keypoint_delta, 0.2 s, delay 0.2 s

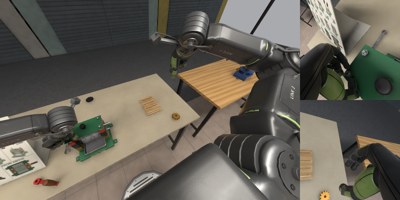R 112 266 423, -1 100 1, 12 0 99, 38, tips 15 21 124, 23 74 125, 6 73 125, -10 40 66, -21 39 59. L -376 467 180, 1 100 0, 100 -1 7, 11, tips 17 -28 106, 18 -65 107, 6 -44 74, -10 -40 66, -21 -40 59. Base. Head -28 47. Camera 1421, 0 73 68, 100 0 0

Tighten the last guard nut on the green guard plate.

R501499500500501505499501496t500500500i500500500m500501500r500500500l500500500 L504498500484501528509500471t500500500i500500500m500500499l500500500 B500500500
